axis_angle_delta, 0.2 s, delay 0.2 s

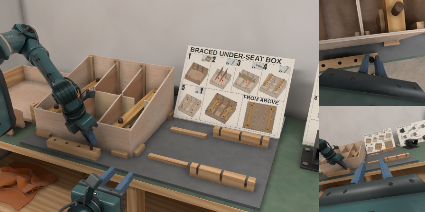R 385 -29 182, 58 82 0, 82 -58 0, 40. L 322 323 77, 31 20 -93, 57 -82 1, 16. Base. Camera 331 -756 723, 18 88 -44, 98 -20 1

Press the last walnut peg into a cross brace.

left position: 0.1 0.2 5.2; rotation: -0.55 0.83 0.00 3.3; gripper: 0.0
base: 0.0 0.0 0.0
